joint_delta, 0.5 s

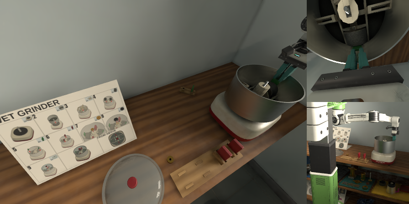R joints 110 100 -102 93 98 -78 83, 509 -564 1050, 0 -1 -100, 98 -22 0, 12. Torso joints 483. Base. Camera 503 146 1401, 51 -41 -75, -63 -78 0

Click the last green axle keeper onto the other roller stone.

R506515507518521494508538 T501 B500500500
